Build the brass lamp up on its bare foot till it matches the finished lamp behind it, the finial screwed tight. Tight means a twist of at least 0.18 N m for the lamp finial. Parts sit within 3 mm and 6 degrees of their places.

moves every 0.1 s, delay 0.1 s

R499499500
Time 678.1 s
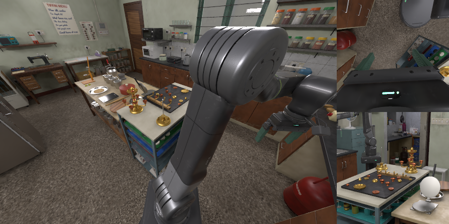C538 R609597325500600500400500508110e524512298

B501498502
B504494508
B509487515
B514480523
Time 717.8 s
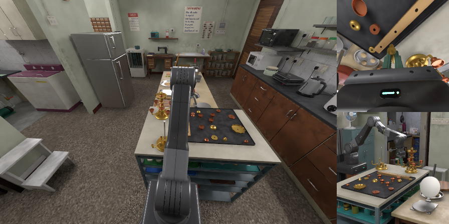C538 R537640450492599510426501433008e515545365

R479501476499535501500
R480501475500535500500
R480501475500535500500
R480501475500535500500
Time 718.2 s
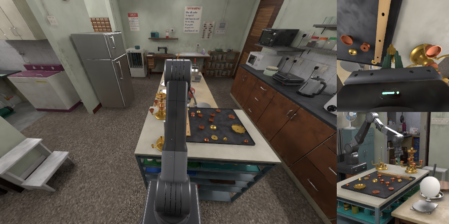C538 R528641440498599512402500480008e509536357

R480502475500535500500
R480502475500535500500
R480501475500535500500
R480501475500536500500
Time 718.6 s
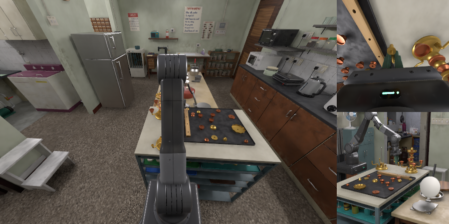C538 R519642430504599512405500532008e503531350

R480501475500536501500
R481501475500535501500
R481502474500535500500
R480502474500535500500
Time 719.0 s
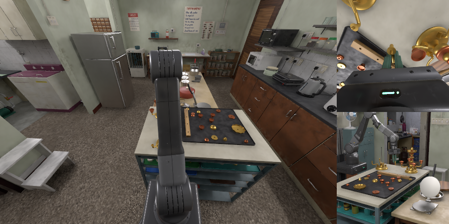C538 R510643419509599508435500576008e498527344

R479502474500535500500
R480501474500535500500
R480501474500536500500
R479501474500536501500
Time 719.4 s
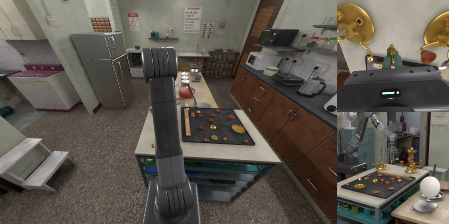C538 R501644408513599503482500598008e493524339

R479502474500535501500
R480502474499535500500
R479501474499535500500
R479501474500535500500
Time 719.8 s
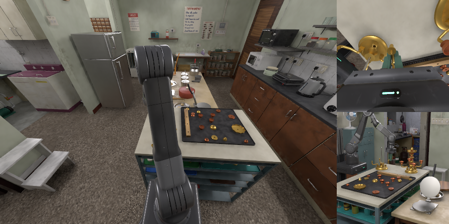C538 R492645398512599495535500594008e490523335

R481501476501533500500
R485501481500526501500
R489500487500518501500
R495500493500509500500
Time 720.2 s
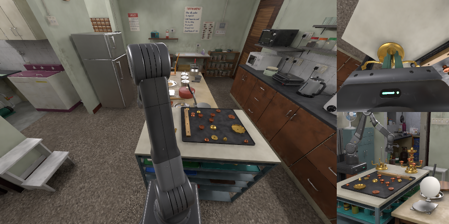C538 R484646389508599491571500570008e487521331

R499500497500503500500
hold
hold
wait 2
R501499499
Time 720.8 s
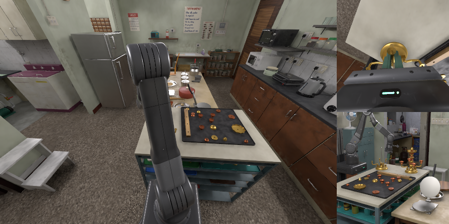C538 R484646388508599491575500566008e487521330

R502499499
hold
hold
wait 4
R501506498
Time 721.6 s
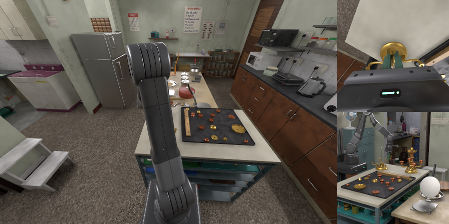C538 R484646388508599491575500566008e487521330

R501513498500501501500
R501514498
R501512499
R501510498501500500500
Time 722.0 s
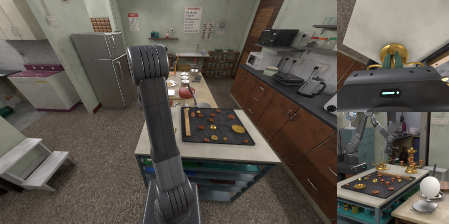C538 R484651387507599490575501566008e486522333

R501510499
R501512499
R501514499
R501509499
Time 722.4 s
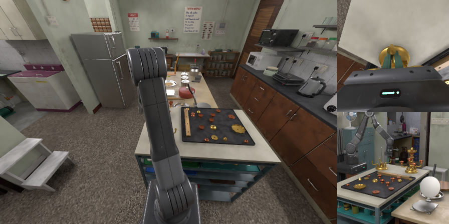C538 R484657387507599491575500566008e485524336

hold
hold
R501500499500500500517
hold
hold
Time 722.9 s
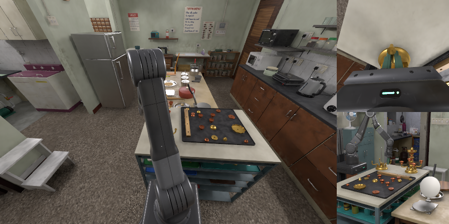C538 R484658387507599491575500566010e484525338

hold
R500490500
R499474501
R505464506502500501509
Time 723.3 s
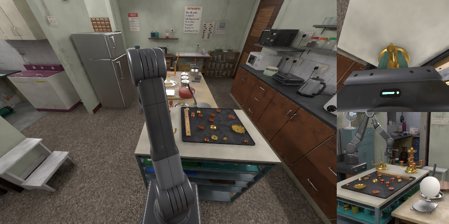C538 R484656387507599491576500566025e484525337

R518463514504501503500
R531473520506501505512
R541488524507501506500
R546498524508501507510
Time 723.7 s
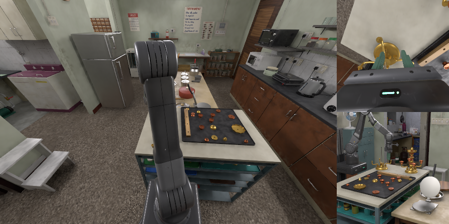C538 R493642394502600498576500565046e492519329

R548501523509501507500
R549501519509501507508
R550503516509501507500
R551504513509502507500
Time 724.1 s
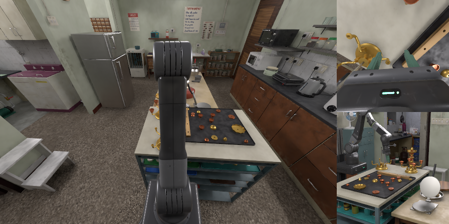C538 R514643404491599511577500564064e503520332

R551505510509502506500
R551506507509501506500
R551507504509501506500
R551507503509501507500
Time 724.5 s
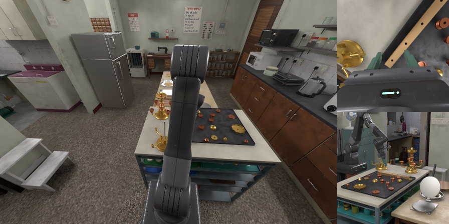C538 R537646408481595524578500562064e515523336

R551507503508501507500
R551507503508501506500
R551507502509501506500
R551506502509501506500
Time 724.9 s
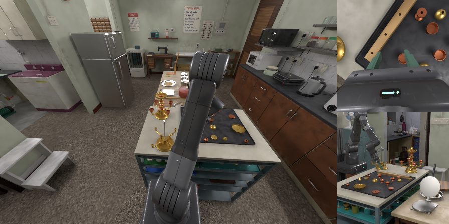C538 R559649410472589536579500561064e531528339

R551506503509502507500
R550506503509502507500
R549507502509501506500
R543505502508501505500
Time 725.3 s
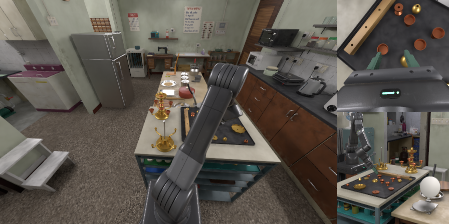C538 R582652411464580548581500559064e549537341

R532503501506501504500
R518502500
R506500500
R500499500501500500500
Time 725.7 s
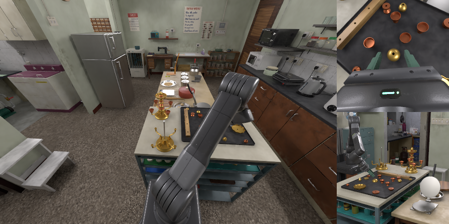C538 R594654412461575554581500559064e560544341

hold
hold
R496515502
R493529506
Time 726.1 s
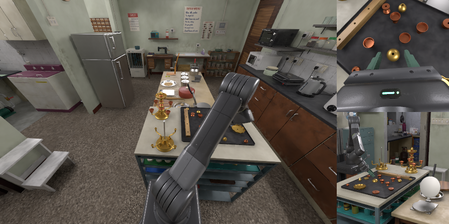C538 R594654412461574554581500559064e561545341

R493529507
R495519505
R497510501
hold
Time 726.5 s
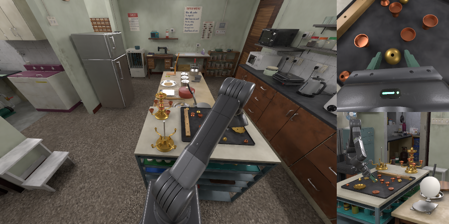C538 R591666415461574554581500559064e564551346

hold
R499499499500501500460
R499499499500500500460
R499499499500500500460
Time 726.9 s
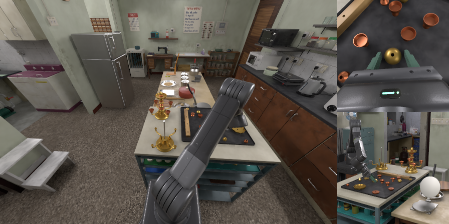C538 R592666415461574554581500558064e564552347

hold
R499499499500500500460
R499499499500500500490
R499499499500500500490
R499499499500500500490
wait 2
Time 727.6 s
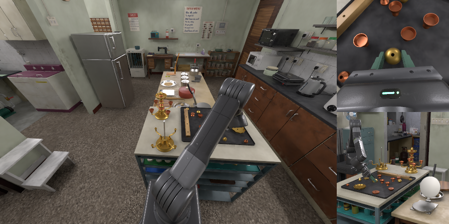C538 R592666415461574554581500558048e564552347

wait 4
R498498500
hold
R498498499
hold
hold
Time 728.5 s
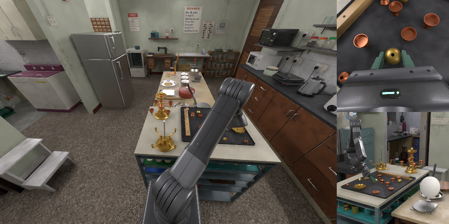C538 R591666415461574554581500558048e564551347

R499482499
R498465499
R494453497
R488452494500499500500
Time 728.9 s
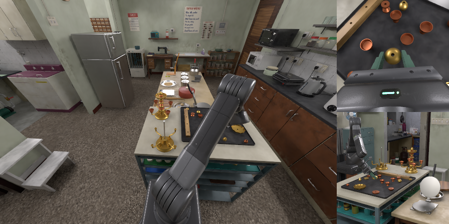C538 R591657414461574554581500558048e561547344

R477457488500498500500
R466466482500498500500
R459473479500498500500
R457478477500497500500
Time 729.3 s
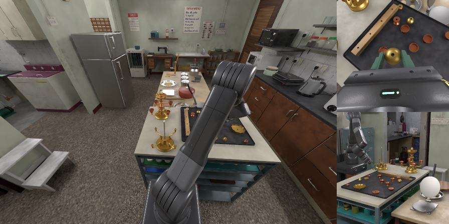C538 R580640409460574554580500560048e550534336

R456480477500497500500
R455480477500497500500
R455480477500497501500
R455480477500497501500
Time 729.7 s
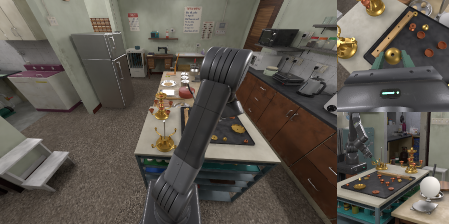C538 R561631399458575552578499563048e536523326

R455480477
R455480477500498500500
R455480477500497500500
R456480477500497500500
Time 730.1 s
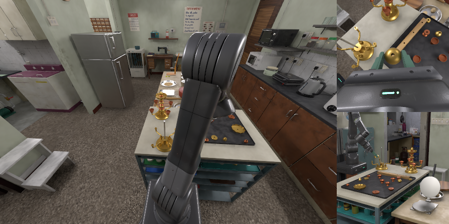C538 R542623390457574551576500565048e522515313

R456480477500497500500
R456480477500497501500
R456480477500497501500
R456480477500497500500
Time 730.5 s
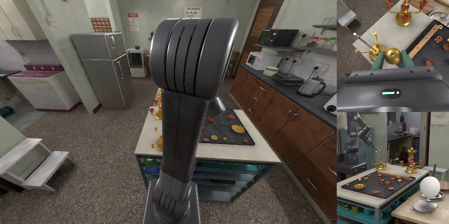C538 R522615380454574549573500568048e509510296

R457480477500497500500
R459481479
R468485484500498501500
R478490489
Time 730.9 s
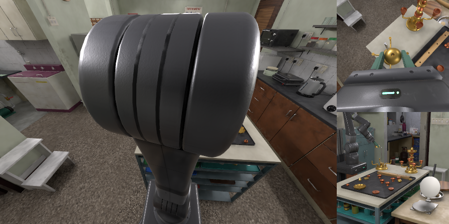C538 R504607371453575547571499571048e501511275

R490495495
R497498499
hold
hold
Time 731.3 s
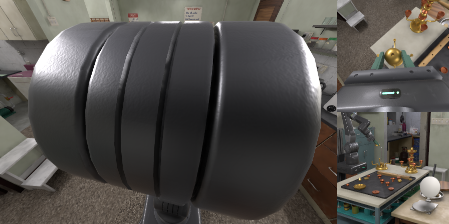C538 R500605369452574547570500571048e500512267

hold
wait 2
R501500501
hold
hold
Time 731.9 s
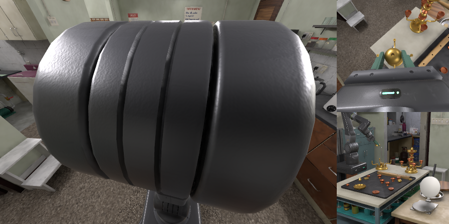C538 R501605369452574547570500571048e500512268

hold
R493501507
R486502513
R485503515
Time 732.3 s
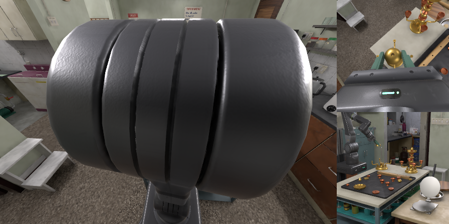C538 R498606371452574547570500571048e500511269

R487503513
R491504509
R495505504
R499507501
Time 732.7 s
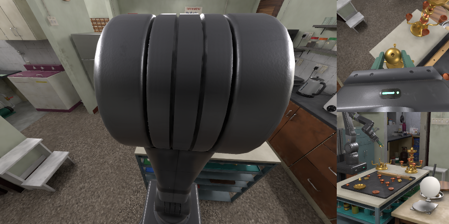C538 R494608376452574547570500571048e503511273

R500510500
R500517500
R500524500
R501531500
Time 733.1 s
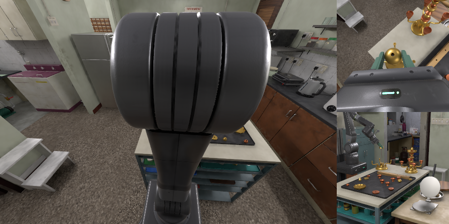C538 R493614376452574547570500571048e503510278

R500535500
R500536500
R500535500
R500536500
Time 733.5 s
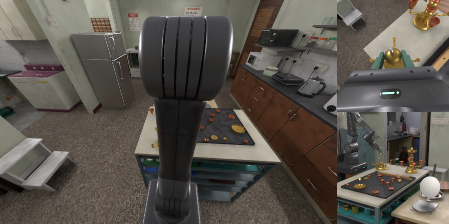C538 R493629376452574547570500571048e505510293

R500536500
R500536500
R500534499
R500527499
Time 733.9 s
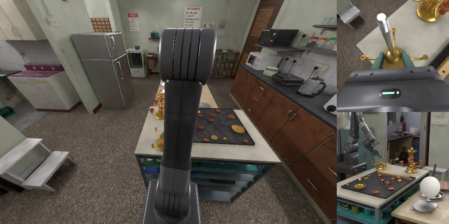C538 R493645376452574547570500571048e509513313

R500518499
R500509499
hold
hold
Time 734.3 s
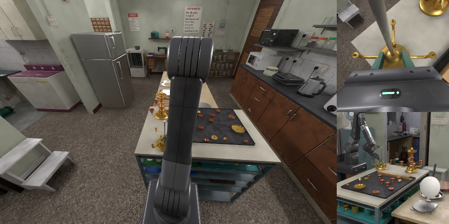C538 R494652376452574547570500571048e513517325

R500500499500500500517
hold
hold
hold
R501498499
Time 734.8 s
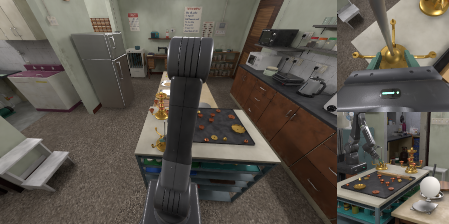C538 R494652376452574547570500571065e513517325

R508487492
R518476486
R531472490500501499500
R540477502500503499500
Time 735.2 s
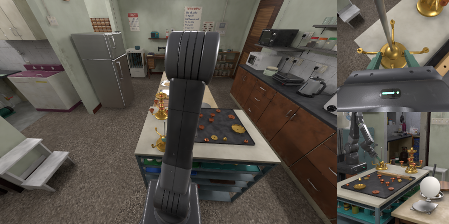C538 R499645373452574547570500571065e513514316

R545488516500504500500
R546498527500505500500
R546503532500506500500
R545503532500506500500
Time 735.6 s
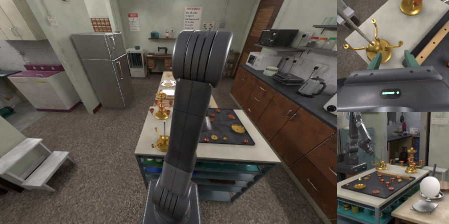C538 R516641379455574550574500567065e517514314

R546503531500506499500
R545502530500506499500
R545502530500506500500
R545503531500506500504
